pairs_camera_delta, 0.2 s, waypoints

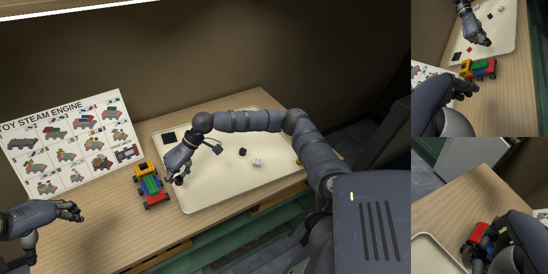R -94 147 870, -7 74 67, -78 37 -50, 8, tips 18 31 106, 18 62 108, 6 45 64, -10 42 57, -22 42 51. L -335 226 562, -2 71 71, -53 59 -60, 96, tips 15 12 123, 21 -106 124, 4 -106 125, -13 -107 122, -28 -104 102. Base. Camera 818, 2 -71 -71

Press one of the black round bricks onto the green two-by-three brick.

R: position x=-81 y=+10 z=-18 rotation rx=+0.5 ry=+6.4 rz=+6.6 grip=-8 thumb thumb_x=+0 thumb_y=+8 thumb_z=-4 index index_x=+2 index_y=-9 index_z=-4 middle middle_x=+0 middle_y=+0 middle_z=+0 ring ring_x=-1 ring_y=+0 ring_z=+0 little little_x=+1 little_y=-1 little_z=+1 | L: position x=+0 y=+0 z=+0 rotation rx=-0.1 ry=-0.2 rz=-0.2 | base forward=+0 left=+0 turn_left=+0.0
